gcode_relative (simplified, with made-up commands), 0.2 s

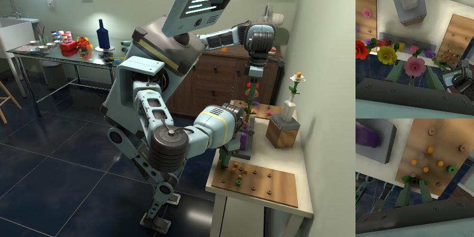R 391 -252 830, 0 -1 -100, 58 -81 1, 25. L 450 -42 1034, 0 0 -100, -1 -100 0, 56. Base. Camera 429 -973 1479, -25 80 -55, 95 31 1

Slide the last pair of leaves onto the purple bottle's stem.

T1 G91 G1 X0.9 Y0.6 Z-10.6
T2 G91 G1 X0.8 Y-0.1 Z-3.7 A0.0 B0.0 C0.0 S52.4
